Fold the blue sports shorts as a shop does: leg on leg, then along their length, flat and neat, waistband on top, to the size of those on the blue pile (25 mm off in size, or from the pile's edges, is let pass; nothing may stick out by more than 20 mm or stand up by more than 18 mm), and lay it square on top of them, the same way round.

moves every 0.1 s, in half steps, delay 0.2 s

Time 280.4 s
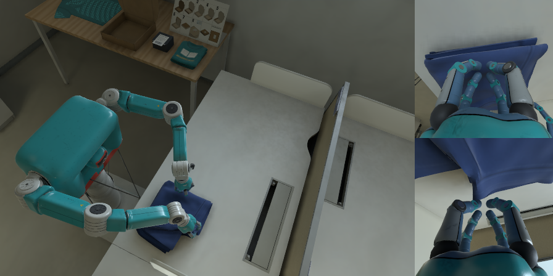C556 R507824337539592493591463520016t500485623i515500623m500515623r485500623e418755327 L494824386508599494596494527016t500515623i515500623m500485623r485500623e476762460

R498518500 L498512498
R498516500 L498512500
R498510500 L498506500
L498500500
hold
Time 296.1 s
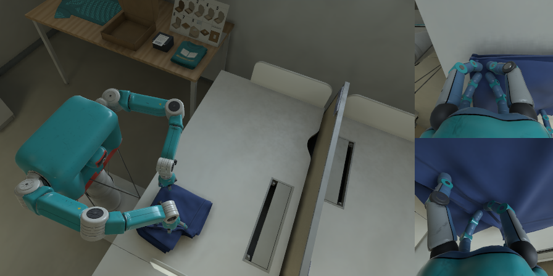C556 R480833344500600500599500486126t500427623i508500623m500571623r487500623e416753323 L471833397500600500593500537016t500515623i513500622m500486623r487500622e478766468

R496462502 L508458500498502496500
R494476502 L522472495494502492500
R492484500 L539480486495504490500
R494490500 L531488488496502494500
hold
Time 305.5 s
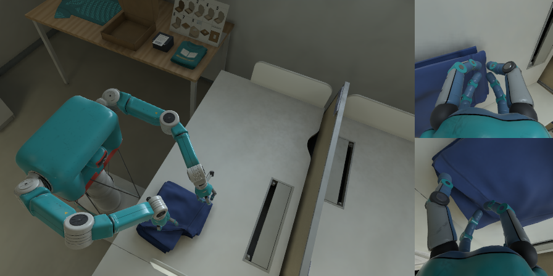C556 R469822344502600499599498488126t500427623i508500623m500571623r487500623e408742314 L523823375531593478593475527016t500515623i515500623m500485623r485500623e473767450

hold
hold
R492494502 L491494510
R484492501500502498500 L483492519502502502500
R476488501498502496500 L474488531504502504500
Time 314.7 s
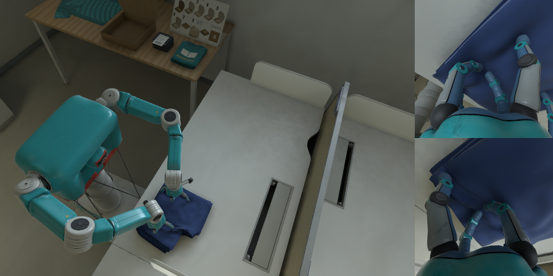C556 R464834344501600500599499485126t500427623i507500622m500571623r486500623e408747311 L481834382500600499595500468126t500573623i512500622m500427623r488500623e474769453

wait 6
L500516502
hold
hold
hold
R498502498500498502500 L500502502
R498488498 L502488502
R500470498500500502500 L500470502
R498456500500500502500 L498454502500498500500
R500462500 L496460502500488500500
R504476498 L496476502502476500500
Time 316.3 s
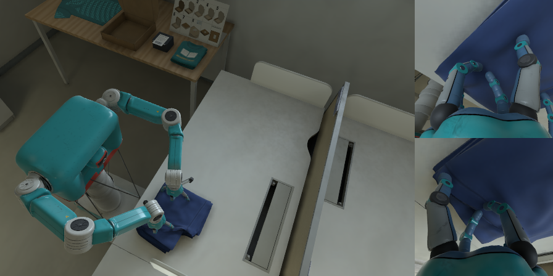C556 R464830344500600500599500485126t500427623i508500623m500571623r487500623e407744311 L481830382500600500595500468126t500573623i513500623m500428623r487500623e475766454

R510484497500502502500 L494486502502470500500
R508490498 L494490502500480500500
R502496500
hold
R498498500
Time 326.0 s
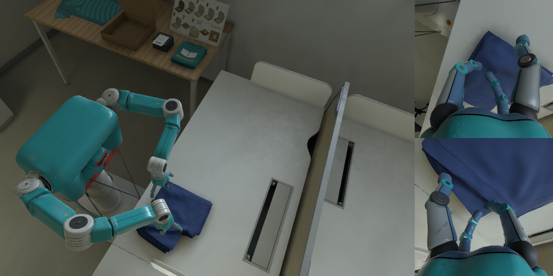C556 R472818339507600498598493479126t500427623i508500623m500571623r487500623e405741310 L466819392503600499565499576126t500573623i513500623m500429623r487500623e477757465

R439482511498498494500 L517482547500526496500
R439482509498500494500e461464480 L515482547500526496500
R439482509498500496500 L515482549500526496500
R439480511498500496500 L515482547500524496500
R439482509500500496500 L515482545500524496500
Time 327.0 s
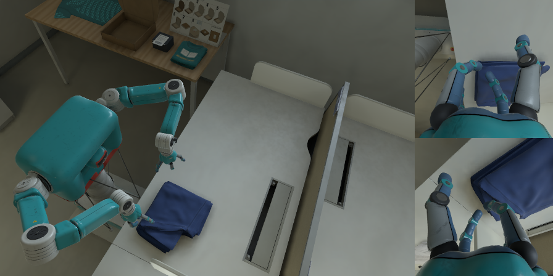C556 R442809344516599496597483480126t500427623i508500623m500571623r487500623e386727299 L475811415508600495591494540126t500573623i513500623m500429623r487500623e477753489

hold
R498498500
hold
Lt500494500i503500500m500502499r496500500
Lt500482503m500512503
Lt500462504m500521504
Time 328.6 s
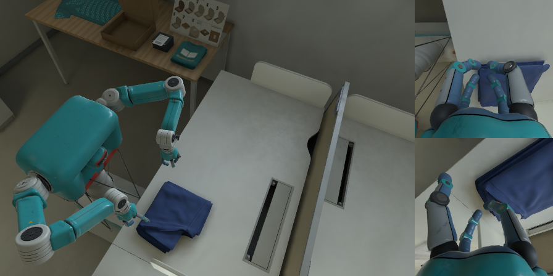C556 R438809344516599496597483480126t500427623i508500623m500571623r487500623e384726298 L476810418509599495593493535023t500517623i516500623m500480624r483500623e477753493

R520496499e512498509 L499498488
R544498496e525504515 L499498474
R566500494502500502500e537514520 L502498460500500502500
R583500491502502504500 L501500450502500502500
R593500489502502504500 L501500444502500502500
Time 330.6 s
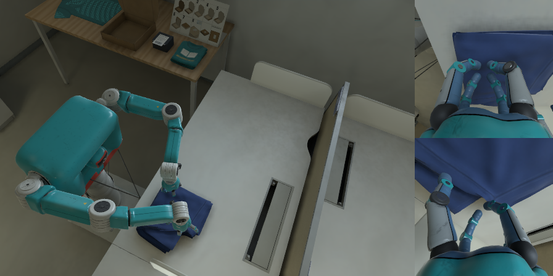C556 R493823338503600499597497474126t500427623i508500623m500571623r487500623e420760332 L477823385500600500593500536020t500516623i516500623m500483623r483500623e476763457

R500514500 L500514500
hold
hold
L498498502
hold
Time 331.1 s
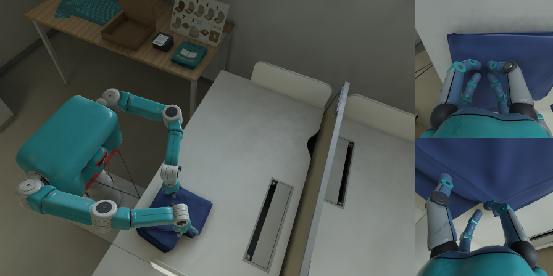C556 R493827338503600499597497474126t500427623i508500623m500571623r487500623e420762333 L477827385500600499593500536020t500516623i516500623m500483623r483500623e476765457

R498500500 L498500502
R498504502 L498504500
R498508502 L498508500500498500500
R498508500 L498508502
R498508500 L498508502
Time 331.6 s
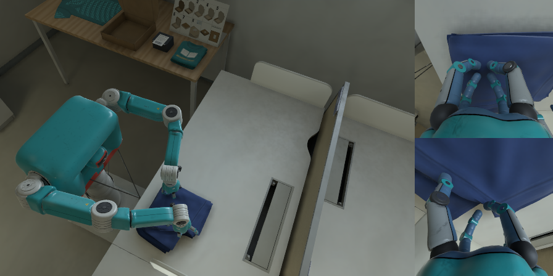C556 R493828339503600499597497474126t500427623i508500623m500571623r487500623e420763333 L477828385500600499593500537020t500516623i516500623m500483623r483500623e476766457

R498508502500502500500 L500508500
R498510502 L500508500502500500500
R498508500 L498508502
R500508500 L498508502
R500508500 L498508500
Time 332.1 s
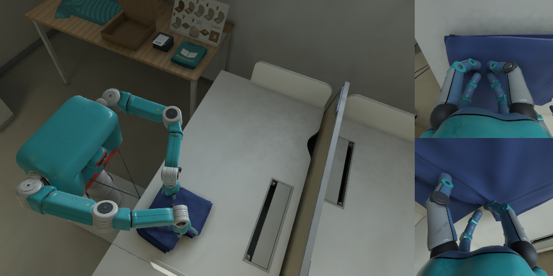C556 R493831338503600499596497473126t500427623i508500623m500571623r487500623e420765333 L477831385500600500593500537020t500516623i516500623m500483623r483500623e475767456

R498508502 L500510500
R498508500 L498510500
R498510500 L498512500
R500496500 L500498500
R500496500
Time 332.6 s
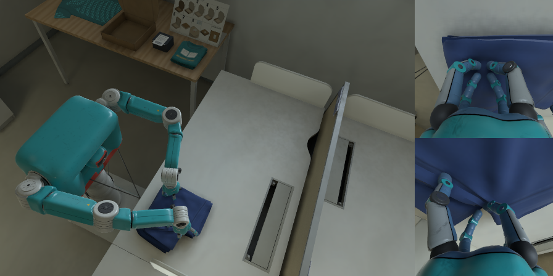C556 R493833338503600499596497473126t500427623i507500623m500571623r487500623e421766334 L477833385500600500593500537019t500516623i516500623m500483623r483500623e475768456

hold
L498500502
hold
hold
hold
R500502500 L498504500
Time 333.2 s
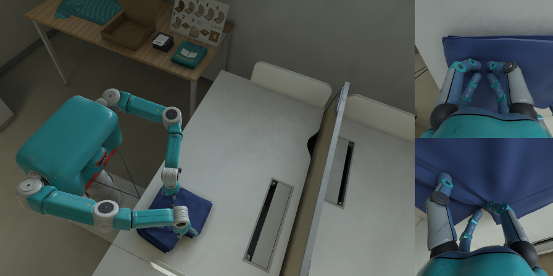C556 R493833338503600499596497473126t500427623i507500623m500571623r487500623e421766334 L477833385500600500593500537019t500516623i516500623m500483623r483500623e475768456

R500508500 L498510500
R500512500 L498512502
R500512500 L498514502
R500514500
R500516500 L500516500
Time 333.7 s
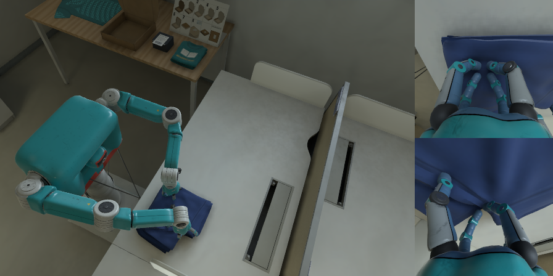C556 R493834338503600500596497473126t500427623i506500622m500571623r487500623e421767335 L477833385500600500593500537019t500516623i516500622m500484623r483500623e475768456

R500516500
R500518500 L498516502
L498518502
R500520500
hold
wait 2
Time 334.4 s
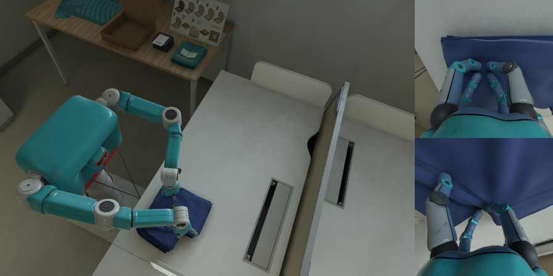C556 R493834339502600500596498473126t500427623i506500622m500571623r487500623e421768336 L477834385501600500593499537018t500516623i515500622m500484622r483500623e475769456

hold
hold
hold
hold
R500522498
hold
R500520500
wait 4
R500522498 L498520500
hold
L498518502
hold
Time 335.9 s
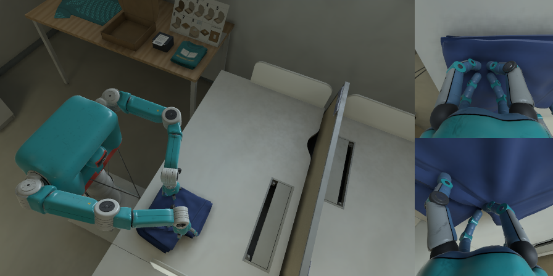C556 R493834339502600500596498473126t500427623i506500621m500571623r487500623e421768336 L477834385501600500593499537018t500516623i516500622m500484622r484500623e475769456

hold
R500520498
R502512498 L500512500
R502504498 L500502500
R502490498 L498490500
R502476498 L498478502500500502500
R500466500496500498500 L498466502
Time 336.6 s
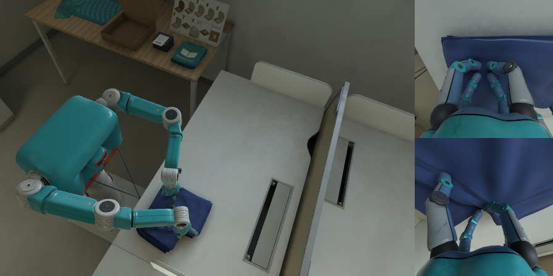C556 R493834339502600500596498473126t500427623i506500622m500571623r487500623e421768336 L477833385500600500593500537019t500516623i516500622m500484623r484500623e475768456

R498460500 L498462502
R492460498498500496500 L498464506498502500500
R490472499 L500472508
R492486500 L500486504500502498500
L498496502
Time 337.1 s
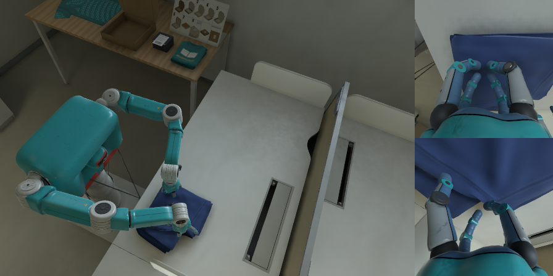C556 R493825338504600498596495473126t500427623i508500623m500571623r487500623e420761332 L477825385500600500593501536019t500516623i516500623m500483623r483500623e476764457

hold
hold
R490490499t500499500i544500506m500502500r453500504 L498492508500502500500t500508500i550500503m500493500r451500502
R480482497500500498500i583500490r424500491 L499484514500504498500t500516500i580500486m500484500r420500485
R470474494i575500486m500501500 L499478522498504496500t500523500m500477500r430500482
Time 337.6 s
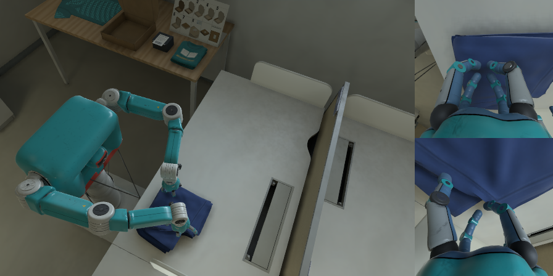C556 R492824338504600498596496474126t500427623i516500627m500572623r478500626e418758328 L477824386500600500594500535022t500518623i526500627m500482623r474500626e476763459

R460470496498500496500i550500479r461500484 L498474528498506496500t500525500i534500484m500473500
R452468495498500496500r484500490 L500470534498508496500t500526500i512500491m500472500
R448466495500500496500t500501500i510500492r489500492 L498468536498508496500t500526500i506500495m500472500
R446466495500500496500i506500495r492500494 L498470538498508496500t500525499i507500494m500474499
R446466497500500496500 L498470538498508496500i503500497
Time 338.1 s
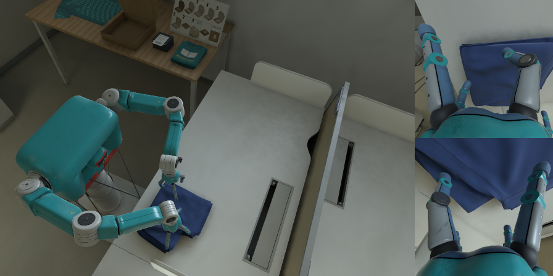C556 R481816336508600497596492473126t500427623i593500611m500573623r409500613e410747315 L478817394504600498596496529098t500556624i592500612m500445624r405500609e478758467

R446468499500500496500i502500498 L498472538498508496500i501500498m500491499
R446470499500500496500 L498472538498508496500
R446472499498500496500 L498474538498508496500i501500499
R444476503 L498474538498508496500i501500500
R444478505500500498500e461470480 L498476538500508496500i501500500
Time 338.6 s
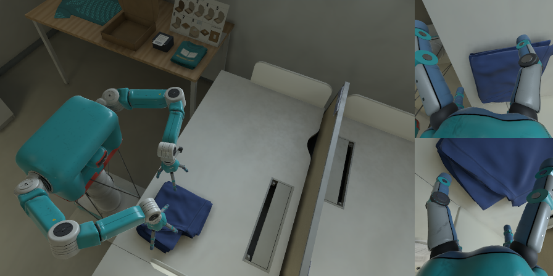C556 R466808335513599496596487474126t500427623i596500609m500573623r404500609e398737304 L477810404508600495597493522126t500573623i596500608m500427623r404500609e478754479

R444478503500500496500 L498478538500508496500
R444480505498500496500 L496478538498508498500
R444480507 L496480540498508498500
R441482509500500498500 L498482540500506496500
R441482509500500496500 L498482538500506496500
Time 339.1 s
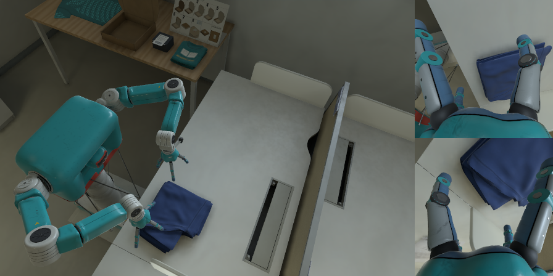C556 R451803337516599496595484474126t500427623i596500608m500573623r404500609e386730298 L477804415511599493598490514126t500573623i597500608m500427623r404500609e477751491

R439484511498500496500 L496480538498508496500
R441486513e463480490 L496482538498508496500
R445488513500500498500 L496486536500506498500
R449490509500500498500 L496488532500506498500
R459492508 L497490524500504498500
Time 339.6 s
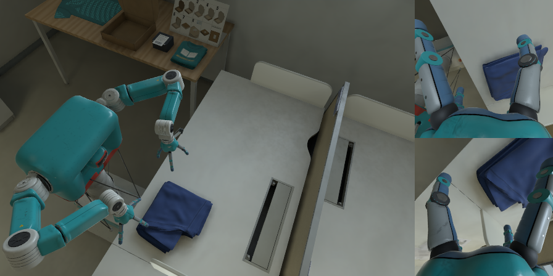C556 R435799339519598495594480474126t500427623i596500608m500573623r404500609e375725294 L477800425514599492599486508126t500573623i597500608m500427623r404500609e474748502

R471494508 L497492518500504498500
R486496505500500500500
L498498502
hold
hold
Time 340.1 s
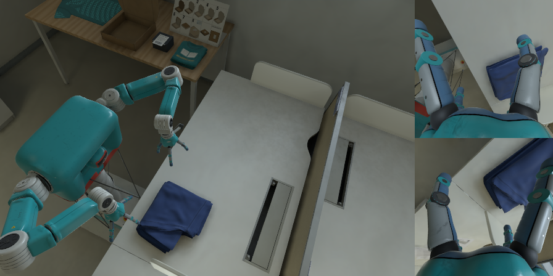C556 R429798341520598495594479474126t500427623i596500608m500573623r404500609e372724293 L476798429515598491599485505126t500573623i597500608m500427623r404500609e472748506

hold
hold
hold
R498498500
hold
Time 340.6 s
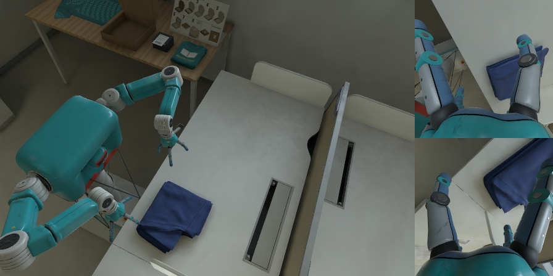C556 R429799341520598495594480474126t500427623i596500608m500573623r404500609e372724293 L476799429515598492599485505126t500573623i597500608m500427623r404500609e473748506

hold
hold
hold
hold
hold
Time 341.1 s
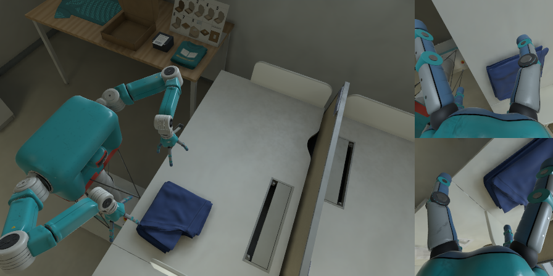C556 R429799341520598495594480474126t500427623i596500608m500573623r404500609e372724293 L476799429515598492599485505126t500573623i597500608m500427623r404500609e473748506

done
